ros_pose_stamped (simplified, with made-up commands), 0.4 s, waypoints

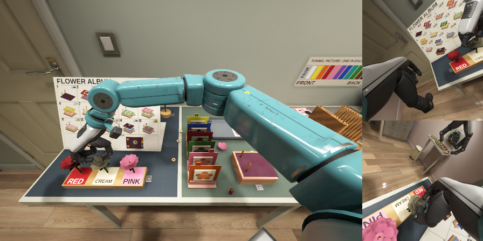R 524 80 99, -1 -5 -100, 13 99 -5, 10, tips 17 28 106, 18 63 108, 6 44 70. L 506 321 202, 0 0 -100, -97 23 0, 38, tips 15 -11 114, 15 -83 115, 6 -43 74. Base. Head -28 40. Camera 192 -40 458, 68 -36 -64, -47 -88 0
right_pose: {position: {x: 0.5240, y: 0.0805, z: 0.0989}, orientation: {x: -0.065, y: -0.998, z: 0.026, w: 0.004}}
right_gripper: {position: 0.0103}
right_thumb: {thumb_x: 0.0174, thumb_y: 0.0278, thumb_z: 0.1061}
right_index: {index_x: 0.0178, index_y: 0.0626, index_z: 0.1077}
right_middle: {middle_x: 0.0062, middle_y: 0.0436, middle_z: 0.0704}
left_pose: {position: {x: 0.5060, y: 0.3207, z: 0.2017}, orientation: {x: 0.622, y: -0.783, z: 0.000, w: 0.000}}
left_gripper: {position: 0.0378}
left_thumb: {thumb_x: 0.0150, thumb_y: -0.0105, thumb_z: 0.1139}
left_index: {index_x: 0.0149, index_y: -0.0832, index_z: 0.1152}
left_middle: {middle_x: 0.0061, middle_y: -0.0435, middle_z: 0.0741}
base: {forward: 0.0000, left: 0.0000, turn_left: 0.000}
head: {pan: -0.489, tilt: 0.699}

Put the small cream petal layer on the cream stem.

right_pose: {position: {x: 0.5237, y: 0.0807, z: 0.0939}, orientation: {x: -0.073, y: -0.997, z: 0.025, w: 0.004}}
right_gripper: {position: 0.0094}
right_thumb: {thumb_x: 0.0166, thumb_y: 0.0275, thumb_z: 0.1065}
right_index: {index_x: 0.0181, index_y: 0.0619, index_z: 0.1067}
left_pose: {position: {x: 0.5058, y: 0.3204, z: 0.2023}, orientation: {x: 0.624, y: -0.782, z: 0.000, w: 0.000}}
left_gripper: {position: 0.0376}
left_thumb: {thumb_x: 0.0149, thumb_y: -0.0105, thumb_z: 0.1139}
left_index: {index_x: 0.0146, index_y: -0.0832, index_z: 0.1156}
left_middle: {middle_x: 0.0061, middle_y: -0.0435, middle_z: 0.0734}
base: {forward: 0.0000, left: -0.0001, turn_left: 0.000}
head: {pan: -0.486, tilt: 0.699}
